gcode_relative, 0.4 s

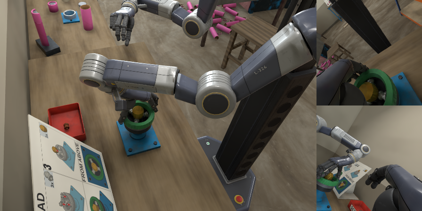R 397 -293 207, 30 69 -65, 42 52 74, 54, tips 15 12 125, 24 81 125, 6 82 125, -10 40 66, -22 39 59. L 427 -3 126, 0 -1 -100, 99 12 0, 96, tips 17 13 123, 21 -106 124, 4 -105 125, -12 -101 122, -27 -98 106. Base. Camera 578 496 761, -26 -61 -75, -94 33 6

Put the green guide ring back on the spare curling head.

T1 G91 G1 X0.3 Y0.1 Z-0.1 A0.0 B0.0 C0.0 S54.6
T2 G91 G1 X1.2 Y0.2 Z-1.2 A-0.1 B0.1 C-19.4 S88.2
T2 M100 (thumb) -1.0 -0.1 0.0
